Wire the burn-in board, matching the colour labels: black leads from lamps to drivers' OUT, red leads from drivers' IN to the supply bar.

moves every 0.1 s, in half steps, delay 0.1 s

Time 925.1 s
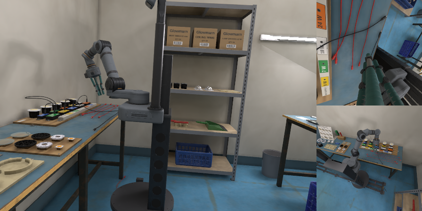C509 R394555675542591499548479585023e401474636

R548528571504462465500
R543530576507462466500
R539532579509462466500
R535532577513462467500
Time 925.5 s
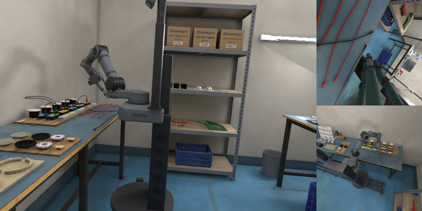C509 R405562691563576516515468594023e395481642

R533534578515462469500
R530532570516464473500
R526528561515470477500
R520520545512476484500
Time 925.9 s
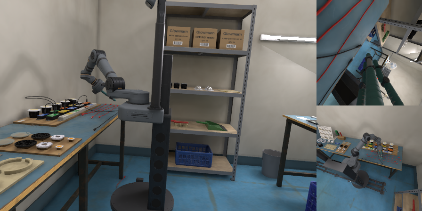C509 R412569707571558541482460590023e391488645

R513516532508482489500
R507510519505490495500
R503504508504496499500
R500500500502498500500
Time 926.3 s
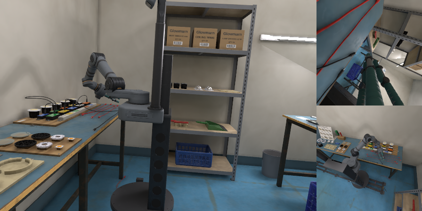C509 R415571714570550551469457585023e390491647

hold
hold
R507524491500494500500
R513548482500488500500
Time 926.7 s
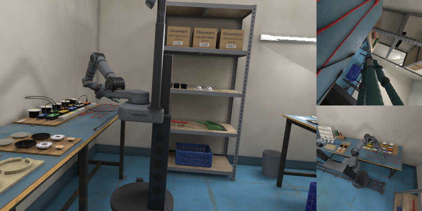C509 R415571713570550552468457584023e390491646

R513558478500488500500
R509558480498490502500
R508550489498492502500
R505538493500496500500
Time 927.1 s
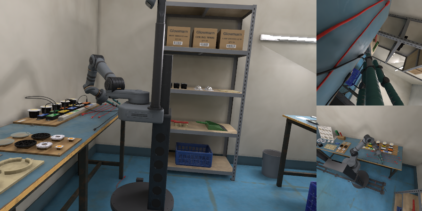C509 R417584709564550558461457581023e389496646

R502528498
R498518500
R500508500
hold
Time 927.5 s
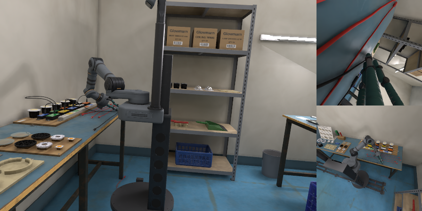C509 R418589709564549559460456580023e387499647

hold
R500508500498498500490
R500508500498498500490
R500508500498500500490
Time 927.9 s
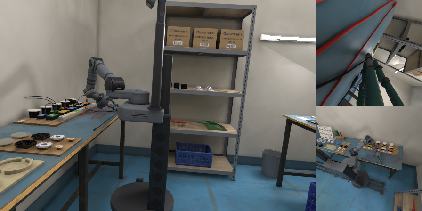C509 R418589708564549559459456580020e387500647

R498508502498500502479
hold
R497498505
R492478503495500505500
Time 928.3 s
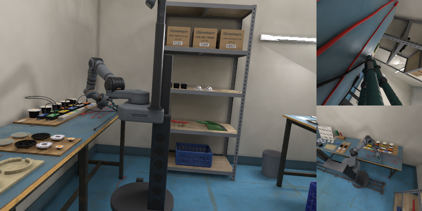C509 R418590708564550559460457581010e387499647

R486448500491502510500
R474418500485504517500
R462402500478506524500
R443402501473508531500
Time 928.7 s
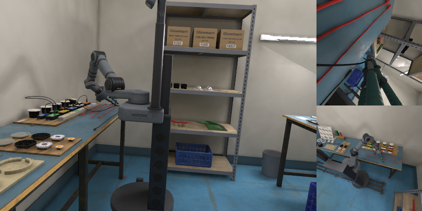C509 R412574708558564551467462586010e395482642

R429412501471508533500
R415428502469508535500
R405440501468508540500
R395454501468508542500
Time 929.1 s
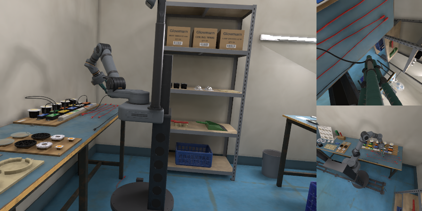C509 R394557709540587530482475595010e402474644

R391466502468508542500
R385478503470508541500
R383488503471510543500
R383498503471510543500
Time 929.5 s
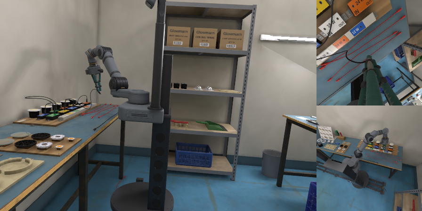C509 R370551709513599508493493600010e400482660

R385504505473508543500
R401512504478508538500
R417514503481506533500
R425516502483506531500e498580559
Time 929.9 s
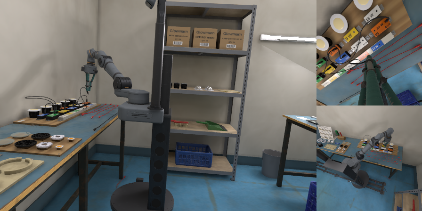C509 R349553709486599491499509600010e397497675

R434524503484506527500e504572546
R439534502486506525500e502540524
R441536502488506524500e500522510
R441540502489506522500e500526510
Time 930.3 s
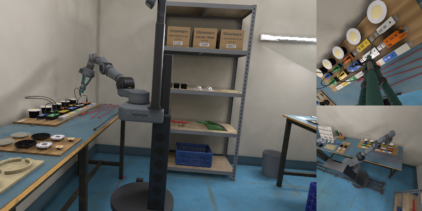C509 R336559709468593482500519598010e397507681

R448550506489504520500e498540511
R457560509491504518500e492540503
R466554506494504513500
R478540502497502509500
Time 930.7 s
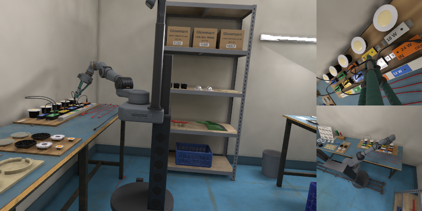C509 R326570710456587477500526597010e396515682

R492522501
R498508502
hold
hold
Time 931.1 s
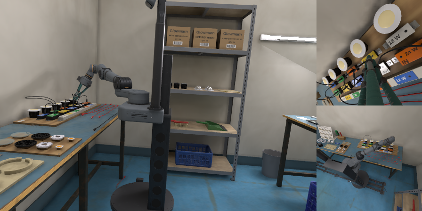C509 R325573711455586477500526597010e396516682

hold
R504506499500500498500
R508510501
R502512502502500498500
R496510501
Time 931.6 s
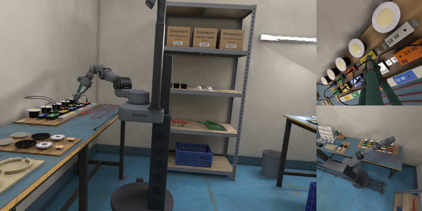C509 R326575711456587477500525597010e395516682

R492510499
R494510501
R498510500
R500510500
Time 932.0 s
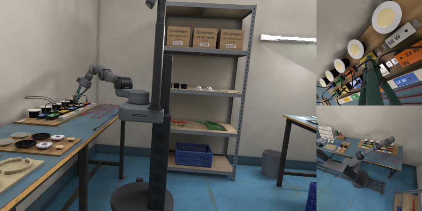C509 R325576711456587477500525597010e395518682

R500510500
hold
hold
R500520500
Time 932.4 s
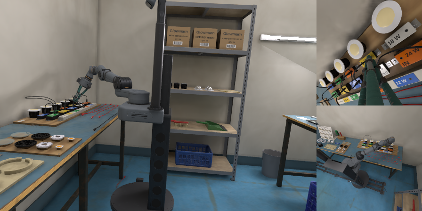C509 R325577711456587477500525597009e395518682

R500534500
R500534498
hold
R498514498
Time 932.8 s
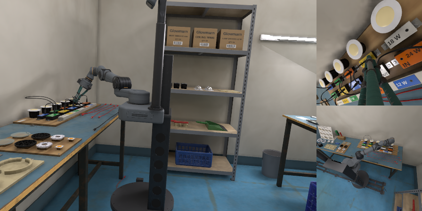C509 R325578711454586477500525597009e395519681

R498502498
R498498498
hold
hold
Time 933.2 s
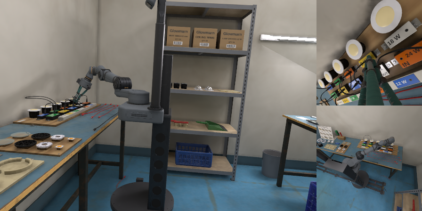C509 R325578711456587478500525597009e395518682

R498498498498500500514
hold
R500500500
hold
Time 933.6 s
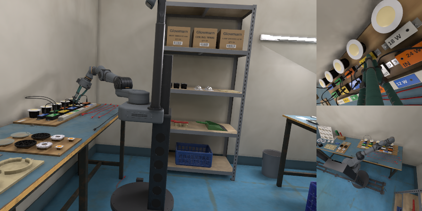C509 R325578711456587477500526597024e395519683

R504496501
R515478504
R531456505
R556432505502500498500e523436482
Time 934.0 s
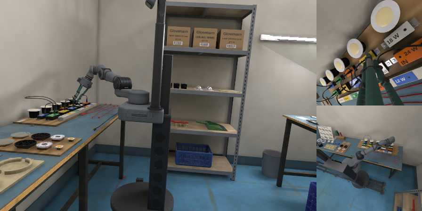C509 R328573711456587477500526597024e396514682

R575418502503498495500
R592420493505496491500
R603432487508492485500
R611452482510488476500
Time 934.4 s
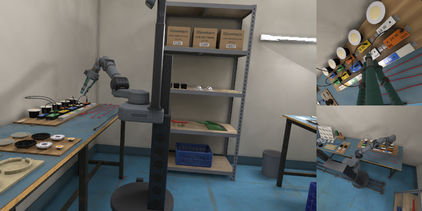C509 R347556711461590480499521598024e405495674

R618468479515482469500
R620484476520478464500
R617494475524476462500
R605506475526474461500
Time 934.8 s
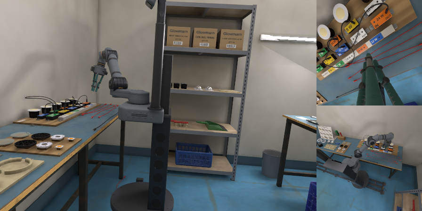C509 R373552706485598491488508599024e410480660

R596512478528474461500e498468415
R584516478530474463500
R577520477533474464500
R571522476533474466500
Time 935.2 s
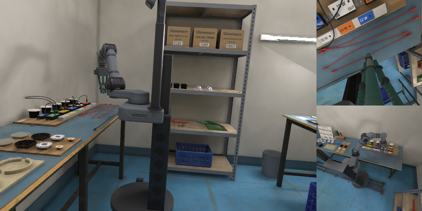C509 R392555700510599513469491595024e411473640

R565524477535474468500
R557526478538476470500
R547526478538476473500
R541528479540474475500
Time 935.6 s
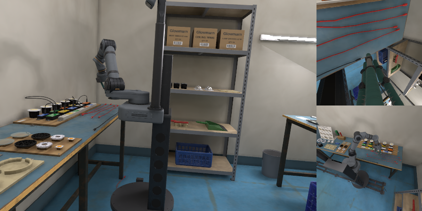C509 R405561696525587542449475582024e414469620

R537528478541474477500
R532532474541474479500
R528532475539474481500
R523528480534478486500
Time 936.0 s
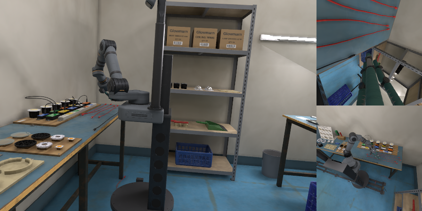C509 R413567690526566570430463561024e417474608

R518524485531482491500
R514520488523486494500
R509514490515490495500
hold
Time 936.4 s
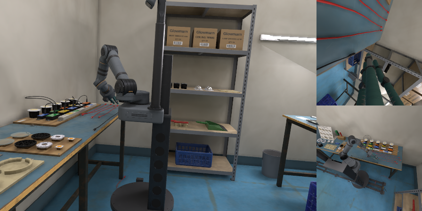C509 R417571688521551584422457545024e420482605

hold
R500500500500500500500
hold
hold
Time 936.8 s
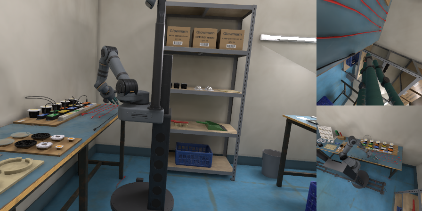C509 R417571687520550584421457544024e420482605

R508526501500496500500
R518550501500492500500
R520560501498490500500
R516558501498490500500
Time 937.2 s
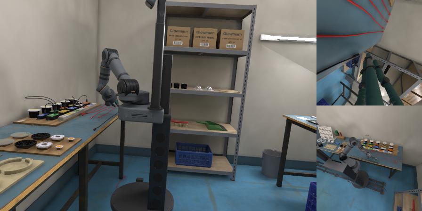C509 R419578688517550585420457541024e420486608

R510550500e510540514
R506538499500498500500e505534507
R504526497e495520509
R500518500
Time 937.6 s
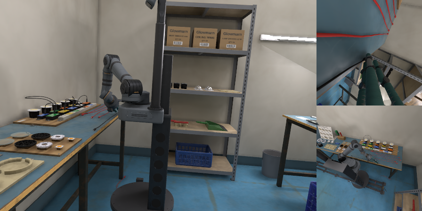C509 R421589688514550585418457538024e422495612

hold
R500508500
hold
hold
R500508500498498500490
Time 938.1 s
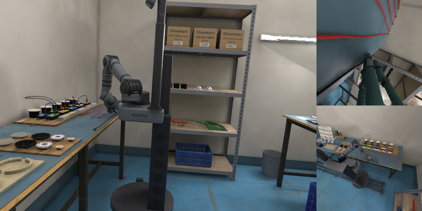C509 R421589688514550586419457538024e421496612

R500508500498498500490
R500508500498500500490
R496506503498500500481
hold
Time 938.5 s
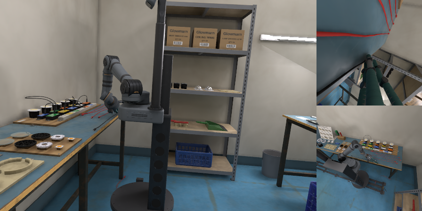C509 R422590687514550585419457539015e421496613

hold
R496502501
hold
hold
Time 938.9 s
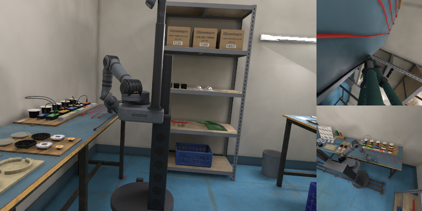C509 R422590688514550585419457539013e421496613

hold
R486490502500492500500
R476480502500484500500
R478490502500486500500
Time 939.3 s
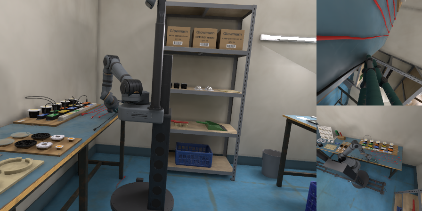C509 R419588688509550586416457534013e423494612

R484510501500490500500
R490512502502494500500
R496504501
hold
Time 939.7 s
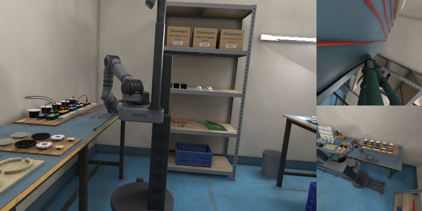C509 R417589688505550587415457529013e423496612

R500500500
R500500500498500500510
hold
R500500500500500500500
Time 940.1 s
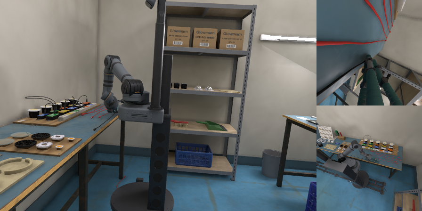C509 R417589688504550586415457530020e424495612

hold
R500502500
R499504496
R499508492
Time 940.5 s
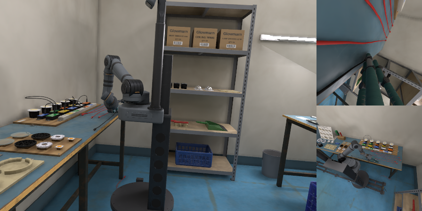C509 R417589688505550587415457529023e423495612

R499508492
R499508492
hold
hold
R499502492
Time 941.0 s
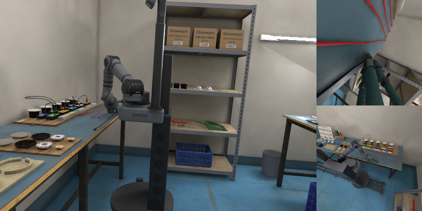C509 R417589688505549587415456529023e423496612

R499498492
R499498492
R499500492
R499506494
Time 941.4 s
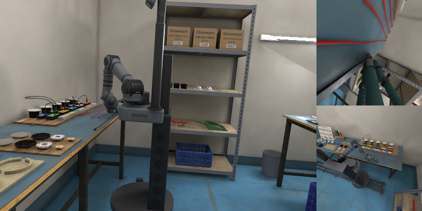C509 R417589686504550586415457529024e423495611

R500510498
hold
R500510500
hold
hold
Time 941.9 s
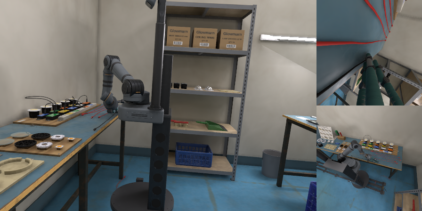C509 R417589686504549587415456529023e423496611

R500510500498500498490
R500510500498500498490
R500510500498500500490
R502506500498500500482
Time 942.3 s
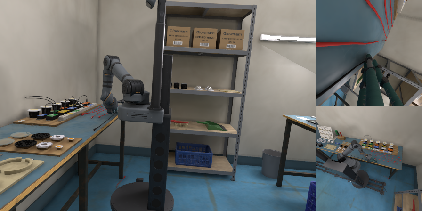C509 R416590686504549587415457529014e422496611

hold
R500502500
hold
hold
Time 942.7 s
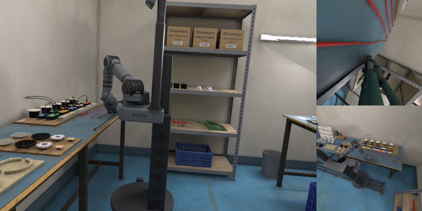C509 R417590686505550587415457530008e423496611

R496488503498502500500
R491464506494504501500
R484432513492512501500
R473404521488522500500
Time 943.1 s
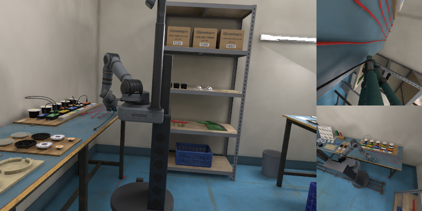C509 R415582687508553584416457535008e423488609

R456398528486530500500
R441404536484536503500
R432416540483540507500
R422430541477542510500
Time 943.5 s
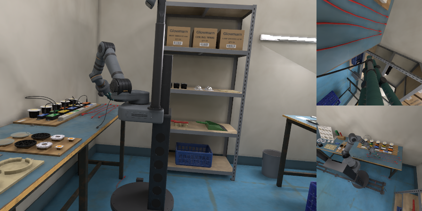C509 R403561694528563573430462560008e411474609

R413446541474540512500
R411462537470538517500
R414472530469536523500
R415484526470534525500
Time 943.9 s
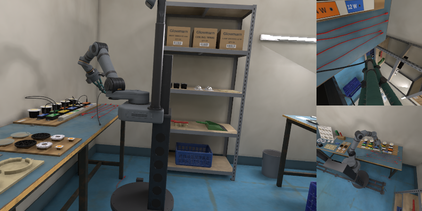C509 R384551702537580547456471585008e397477627

R419492523468532530500
R422500521469530531500
R428504520471530535500
R430508518472528537500
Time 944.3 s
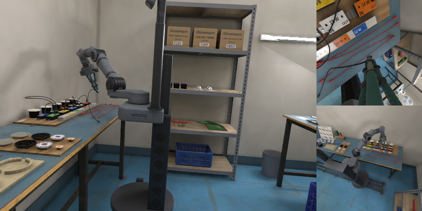C509 R367550707526595520483484597008e391487652

R434512515472526539500
R439516512472526541500
R443516509475524545500
R447518509477522546500e520542537
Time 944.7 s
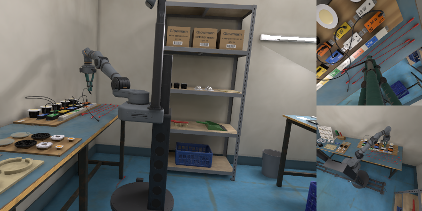C509 R354553709498600498504502600008e393497670

R449524508479522546500e520550523
R452534506479520546500e526556508
R461546506483518543500e526554500
R468560505487516534500e523556490
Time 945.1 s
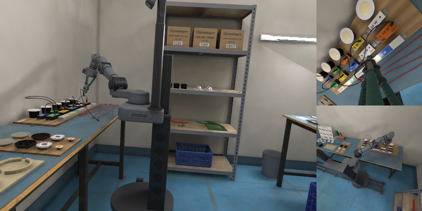C509 R344560711464592486514520597008e398508673

R478564502492512524500e514554490
R486554500494508515500e511536490
R494536499497504509500e508514489
hold
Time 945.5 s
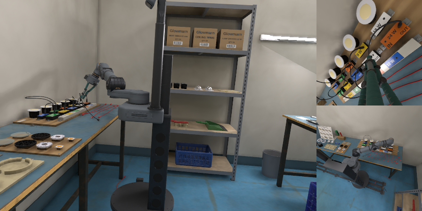C509 R340571712451586484516526595008e401516670

hold
hold
hold
hold
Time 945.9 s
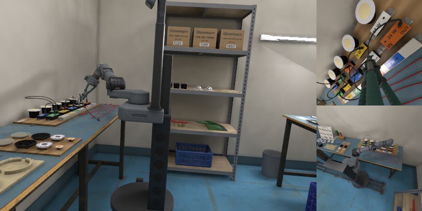C509 R340571711451586485517526595008e401516670

R504506499497500496500
R506510501495500495500
R502512502495500497500
R496510503
